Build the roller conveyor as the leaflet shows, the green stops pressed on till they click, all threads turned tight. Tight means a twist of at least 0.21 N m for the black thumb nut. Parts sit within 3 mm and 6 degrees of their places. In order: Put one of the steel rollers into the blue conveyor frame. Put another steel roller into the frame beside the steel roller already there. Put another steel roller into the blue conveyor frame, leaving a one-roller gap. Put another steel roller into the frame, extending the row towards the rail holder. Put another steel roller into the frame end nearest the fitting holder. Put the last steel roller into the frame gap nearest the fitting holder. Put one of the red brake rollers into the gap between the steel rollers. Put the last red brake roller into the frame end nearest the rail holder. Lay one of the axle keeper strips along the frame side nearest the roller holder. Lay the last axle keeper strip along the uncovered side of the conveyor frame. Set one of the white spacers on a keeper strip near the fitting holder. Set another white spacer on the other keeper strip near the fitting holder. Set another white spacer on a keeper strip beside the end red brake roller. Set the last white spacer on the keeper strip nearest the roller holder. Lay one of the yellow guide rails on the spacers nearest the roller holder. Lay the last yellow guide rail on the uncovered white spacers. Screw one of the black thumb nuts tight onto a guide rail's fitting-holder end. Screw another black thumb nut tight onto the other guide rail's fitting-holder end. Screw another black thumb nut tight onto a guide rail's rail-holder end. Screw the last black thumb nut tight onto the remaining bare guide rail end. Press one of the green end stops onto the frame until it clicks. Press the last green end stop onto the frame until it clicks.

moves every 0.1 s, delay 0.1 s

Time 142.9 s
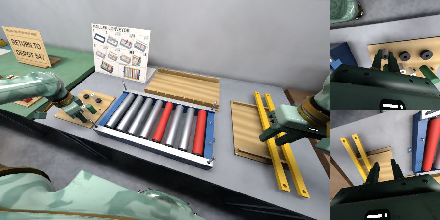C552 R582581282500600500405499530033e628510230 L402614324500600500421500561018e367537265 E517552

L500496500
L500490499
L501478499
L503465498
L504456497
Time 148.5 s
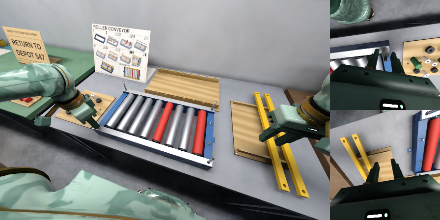C552 R582581283500600500405499530033e628510230 L429597308500600500421500561033e368536270 E517552

L482469518500503500500
L467483534499507500500
L459500540499509500500e499503500
L458513541500509500500e500505503
L459521541501509500500
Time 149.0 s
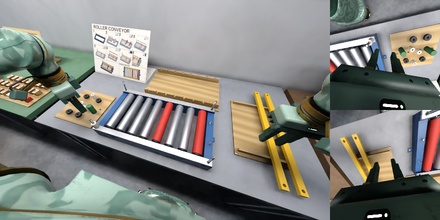C552 R582581282500600500405499530033e628510230 L415586323501600499428501569033e368535268 E517552

L460523540501509501500
L465523534501508501500
L472521527501507501500
L483517516501504501500
L492514507
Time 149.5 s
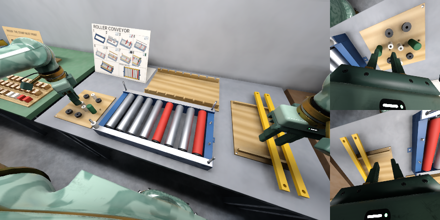C552 R582581282500600501405499530033e628510230 L397598341501600499439501579033e370537274 E517552

L498509501
L499503500
hold
hold
hold
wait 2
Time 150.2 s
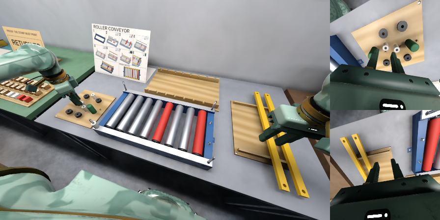C552 R582581282500600500405499530033e628510230 L396601342500600500439500579033e370537275 E517552

L500500500500496500500
L500500500500491500500
L500499500500485500500
L500499500500480500500
L500499499500475500500
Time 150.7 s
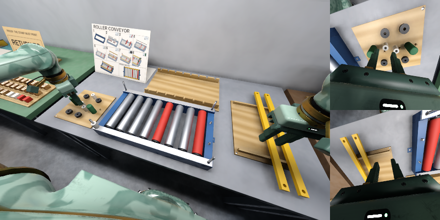C552 R582581282500600500405499530033e628510230 L396601342500600500426500567033e370537275 E517552

L499499499500470500500
L499499500500468500500
L500500501500468500500
L500500500500468500500
L499499500500468500500
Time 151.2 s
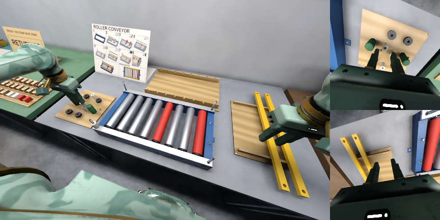C552 R582581282500600500405499530033e628510230 L396601342500600500401500517033e370537275 E517552

L499499500500472500500
L500499500500478500500
L500499499500484500500
L500500499500488500500
hold
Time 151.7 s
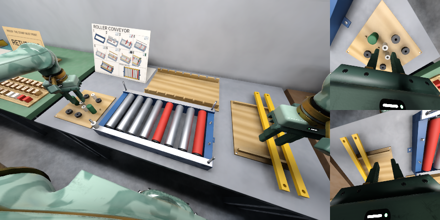C552 R582581282500600500405499530033e628510230 L395600342500600500404500472033e370537275 E517552

hold
L500499500500500500500
hold
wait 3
L500504499
L500509499
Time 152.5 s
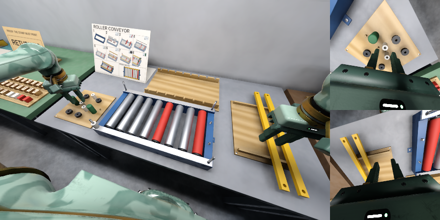C552 R582581283500600500405499530033e628510230 L395601342500600500404500470033e370537275 E517552

L500516500
L500521500
L500522499
L500519499
L500513500
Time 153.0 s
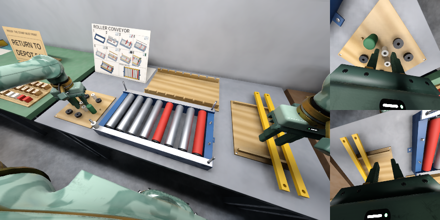C552 R582581282500600500405499530033e628510230 L395612342500600500404500470033e371539277 E517552

L500508500
L500504499
L500501499
hold
hold
L500499500500499500467
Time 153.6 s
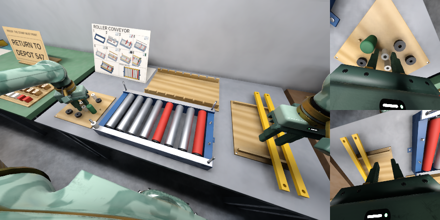C552 R582581282500600500405499530033e628510230 L395614342500600500404500470033e371539277 E517552

hold
hold
hold
L500497499
L500491499
L501480500500503500500
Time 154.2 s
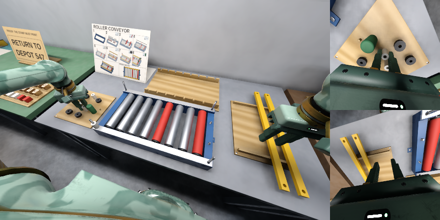C552 R582581282500600500405499530033e628510230 L395614342500600500405500470019e371539277 E517552

L502468501500508500500
L504458502500513500500
L505452502500515500500
L508453504500516500500
L514458506500517501500
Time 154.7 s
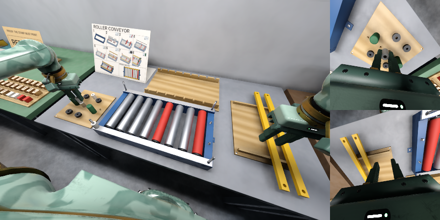C552 R582581283500600500405499530033e628510230 L397593343500600501401500489019e370537276 E517552

L522466510499518501500
L529475515499517500500
L536485519500517500500
L543493520500517500500
L546498521500517500500
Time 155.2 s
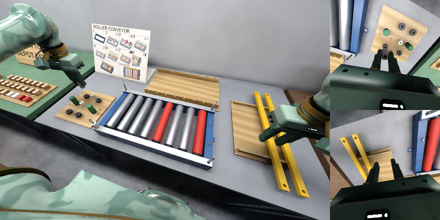C552 R582581282500600500405500530033e628510230 L410579350500600500402500519019e376538287 E517552

L546499522501516500500e528500535
L547499523501516500500e531499534
L547499522501516500500e534503532
L542500520501515500500
L535501517501513500500
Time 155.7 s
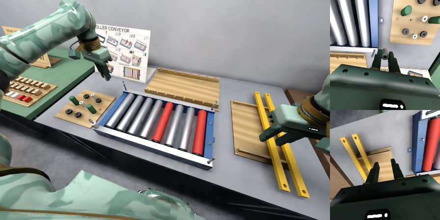C552 R582581283500600500405499530033e628510230 L438579363500600500414500551019e396540309 E517552

L526504512501510499500
L514508506
L504508502500501500500
R499499499
hold
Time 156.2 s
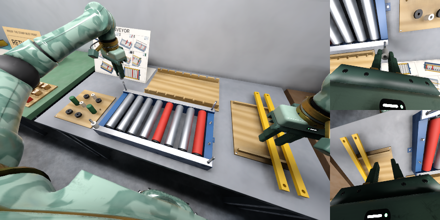C552 R582581283500600500405499530033e628510230 L447581367500600500420500561019e402542313 E517552

hold
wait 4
L500501499
L501503499
L501504498
L501504498
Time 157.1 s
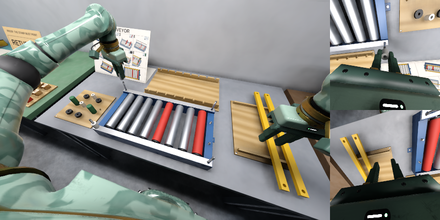C552 R582581282500600500405499530033e628510230 L448583367500600500420500561019e402543313 E517552

L500504499
L500505499
L500505499
L500505499
L500504500
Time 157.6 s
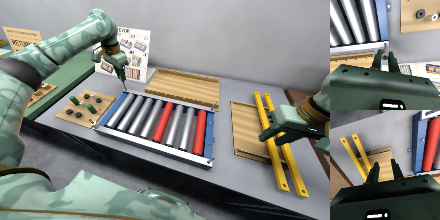C552 R582581282500600500405499530033e628510230 L448585367500600500420500561019e402544312 E517552

L500504500
L499506500
L499508500
L499509500
L500508499
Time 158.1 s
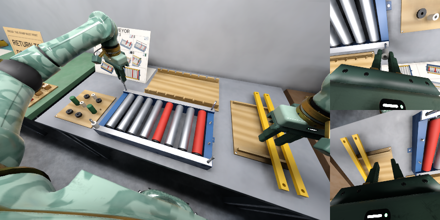C552 R582581283500600501405499530033e628510231 L447588367499600500420499561019e402545312 E517552

hold
hold
hold
L501504499
L500510499
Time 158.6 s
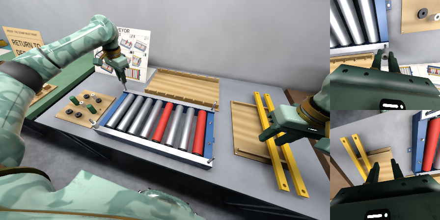C552 R582581282500600500405499530033e628510230 L448588367500600500420500561019e402545312 E517552

L500516499
L501520499
L501519499
L501515499
L500510499
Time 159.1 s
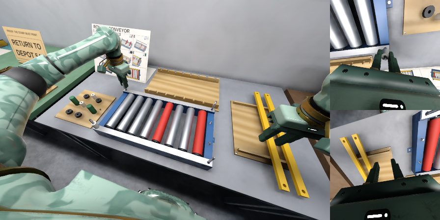C552 R582581282500600500405499530033e628510230 L448598367499600500420499561019e402550311 E517552

L500506499500500499514
hold
hold
hold
hold
hold
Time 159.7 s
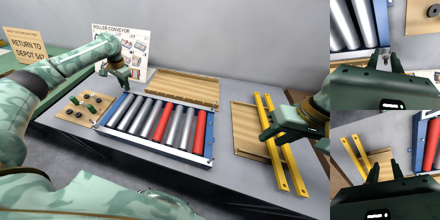C552 R582581282500600500405499530033e628510230 L448600367500600500420500561033e402551311 E517552

L500493500
L500484499
L500471499
L496462498500501500500
L477467493500506501500
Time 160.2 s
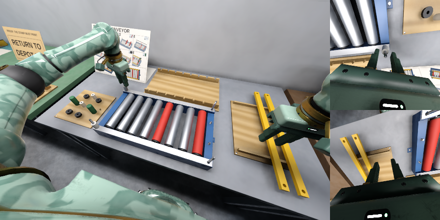C552 R582581282500600500405499530033e628510230 L447589367500600500421500561033e401546312 E517552

L456481487500511501500
L444496483499514500500
L441508482499515500500
L441515483499516500500
L442516483499515500500
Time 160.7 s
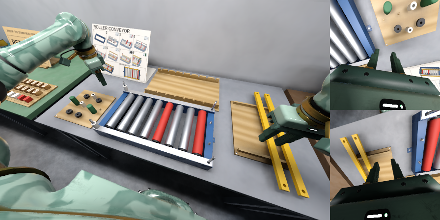C552 R582581282499600500405499530033e628510230 L419588359500600500439500579033e383544296 E517552

L443517482500515500500
L445517483500515500500
L452516485500513501500
L461515488500510501500
L477514493500506500500
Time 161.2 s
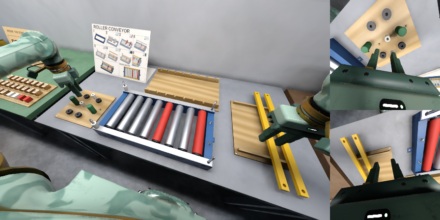C552 R582581283499600501405499530033e628510230 L392597351500600500460500592033e373540281 E517552

L490513497
L497508499
hold
hold
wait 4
L501504500
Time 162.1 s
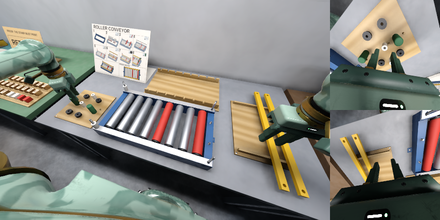C552 R582581282500600500405499530033e628510230 L389600350500600500462500592033e372540279 E517552

L501509499
L500516499
L500522499
L501522499
L501518499
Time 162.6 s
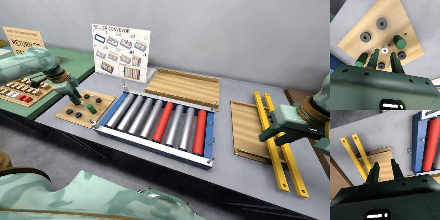C552 R582581282500600500405499530033e628510230 L389609350500600500462500592033e372542280 E517552

L500513500500500500500
L499509500
L500504500
hold
hold
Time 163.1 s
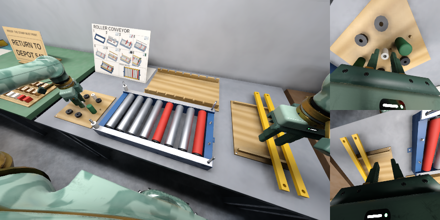C552 R582581282500600500405499530033e628510230 L389614350500600500462500592033e373543281 E517552

hold
L500500499500500500467
hold
hold
hold
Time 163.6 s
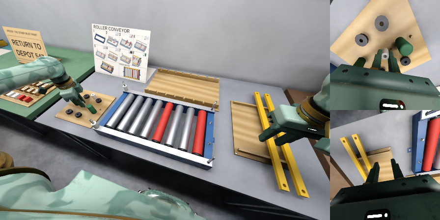C552 R582581282500600500405499530033e628510230 L389614350500600500462500592018e373543281 E517552

L499498500
L499493500
L500485500
L502473499
L504461497
L506454496
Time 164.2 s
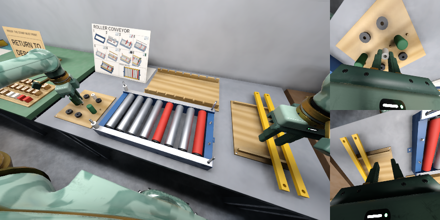C552 R582581282500600500405499530033e628510230 L390603349500600500462500592018e372540279 E517552

L508451496
L514452493
L524458488
L534472482
L543485478
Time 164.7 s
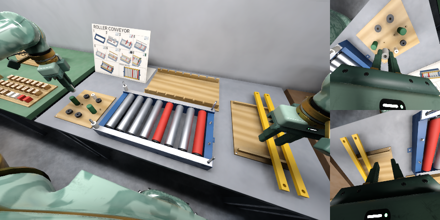C552 R582581283500600500405500530033e628510230 L398581345500600501462499592018e371537278 E517552

L546494476
L548498475
L548500475
L548500475
L548500475
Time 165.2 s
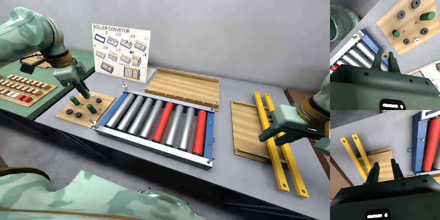C552 R582581282500600500405500530033e628510230 L426579331500600500462500592018e374539283 E517552

L548500475
L548500475e518505527
L548500476500500500500
L548500476
L548500475
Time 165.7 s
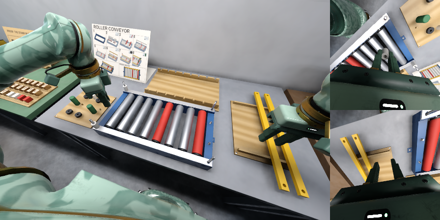C552 R582581283500600500405500530033e628510230 L449579319499600501462499592018e382542295 E517552

L548500475
L548500476
L548500475
L548500475
L548499475e555497526
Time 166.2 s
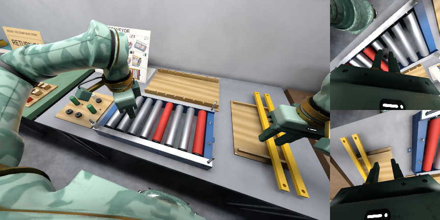C552 R582581283500600500405500530033e628510230 L477579305499600500462499592018e409540316 E517552

L548499475e557499522
L548500476500500498500
L548500475
L548499475e559495506
L549500475e560498501
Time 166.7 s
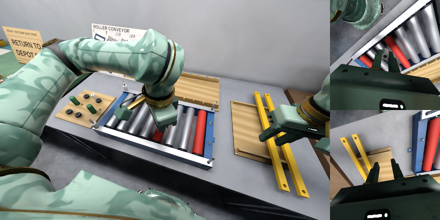C552 R582581282500600500405500530033e628510230 L503579292499600501462499592018e440537324 E517552

L549500475e559498496
L548500475e555498492
L548500475e553498488
L547500475e550499485
L542500478e543501484
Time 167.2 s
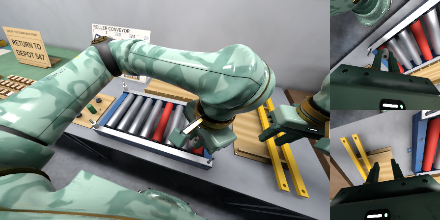C552 R582581283500600500405500530033e628510230 L526579280499600500462499592018e465535321 E517552

L535502482e534503485
L522506488
L510509494
L503506498
L501502499
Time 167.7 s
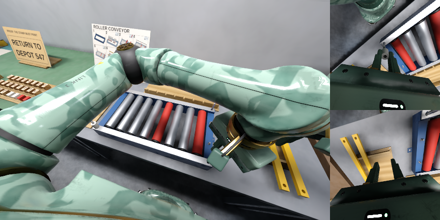C552 R582581282500600500405499530033e628510230 L539582273500600500462500592018e481537314 E517552

hold
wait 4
L500500500
L500502499
L500504499
L501505499
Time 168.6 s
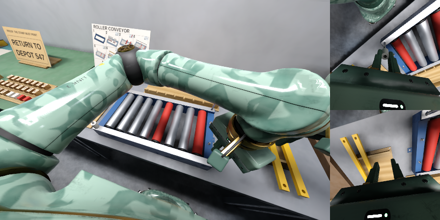C552 R582581282500600500405499530033e628510230 L540582273500600500462500592018e481538314 E517552

L501505499
L500504499
L499504500
L499504500
L500505500
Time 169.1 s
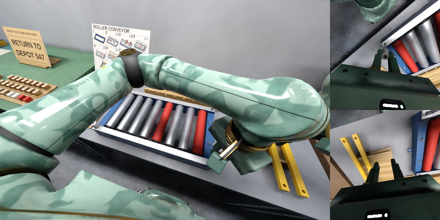C552 R582581282500600500405499530033e628510230 L540585273500600500462500592018e481540314 E517552

L500505500
L500504499
L500504499
L500503499
hold
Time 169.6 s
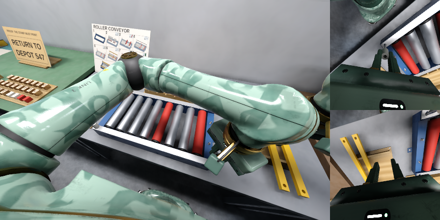C552 R582581282500600500405499530033e628510230 L540588273500600500462500592018e481542314 E517552

hold
hold
hold
L499500499
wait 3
L500504499
L500510499e500513499
L499517499
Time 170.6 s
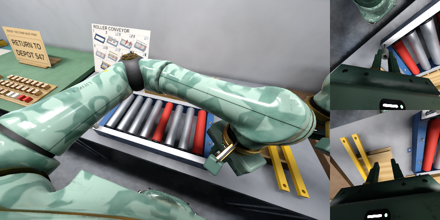C552 R582581282500600500405499530033e628510230 L540589273500600500462500592018e481544314 E517552

L499521498
L500519498
L500516498
L499511498
L499506498500500500515
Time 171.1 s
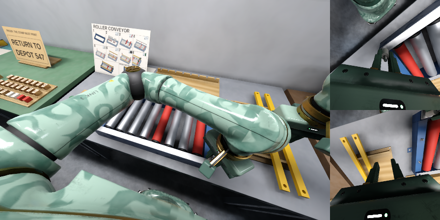C552 R582581282500600500405499530033e628510230 L540599273500600500462500592018e480552313 E517552

hold
hold
L500500500
hold
hold
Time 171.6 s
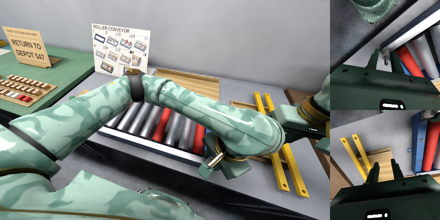C552 R581581282500600501405499530033e628510230 L540600272500600500462500592033e480552313 E517552

hold
L500493500
L500485500e501491501
L499472500e502480502
L496463502e499470505
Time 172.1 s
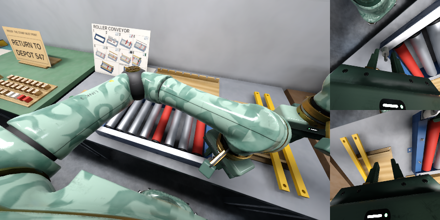C552 R581581282500600500405499530033e628510230 L540596272500600500462500592033e480550313 E517552

L481467512500502500500e482473512
L463477523500503500500e461483519
L453489530500503500500e449496520
L449499532500503501500e442505517
L448504533500504501500e438510512
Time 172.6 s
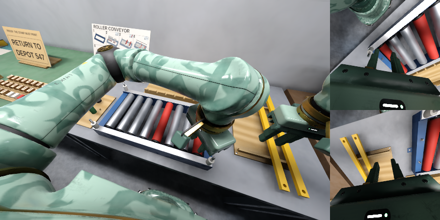C552 R582581282499600501405499530033e628510230 L521583285501600500466500594033e460541322 E517552

L448506533500504501500e436512506
L447507533500504501500e435512500
L448507533500504501500e436512494
L448506533500504502500e436512489
L447506533500503502500e439511483
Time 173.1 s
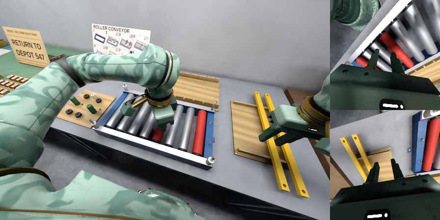C552 R582581282499600501405499530033e628510230 L496586302501600500473501596033e431547323 E517552

L447507533500503501500e442511477
L448507533500504501500e447509474
L448506533500504501500e452507471
L448506533500503501500
L447507533501503501500
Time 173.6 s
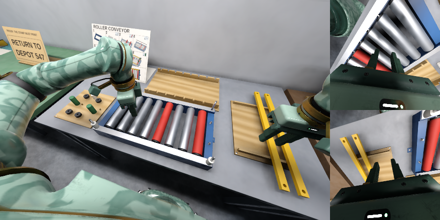C552 R582581282499600501405499530033e628510230 L465589322501600499480501598033e396553307 E517552

L447507533501504501500
L448506533500504501500
L448506534500504501500
L448507533501503501500
L447507534501503501500e489501486
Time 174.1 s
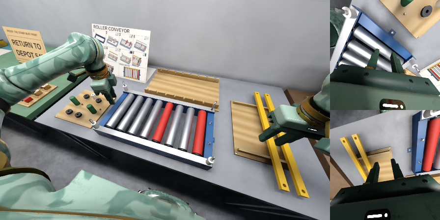C552 R582581282499600501405499530033e628510230 L437593340501600499487501599033e383551294 E517552

L447506534501504501500
L448506533500504501500
L448506533500503501500
L449507532501503501500
L456507528501503501500
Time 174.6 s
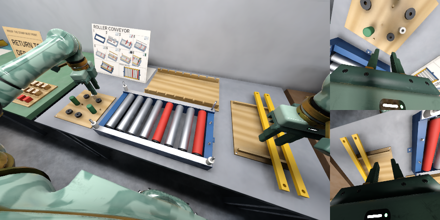C552 R582581282500600501405499530033e628510230 L409596358501600499493501600033e382553293 E517552

L464508523501503501500
L478511514
L490512505
L496508501
L499503500
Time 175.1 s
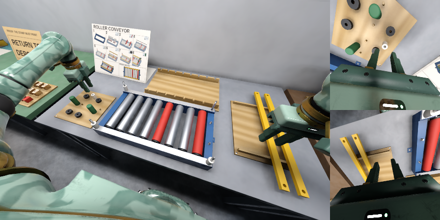C552 R582581282500600501405499530033e628510230 L399600365501600500496500600033e384555295 E517552

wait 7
L500499500
hold
hold
hold
L500504499
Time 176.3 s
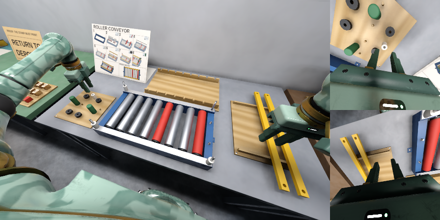C552 R582581282500600500405499530033e628510230 L399601365500600500496500600033e384556295 E517552

L500509499
L499516499
L499521498
L499521498
L499517499
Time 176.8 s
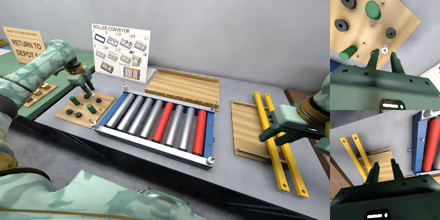C552 R582581282500600500405499530033e628510230 L399609365500600500496500600033e385559294 E517552

L500513500
L500509500
hold
hold
hold
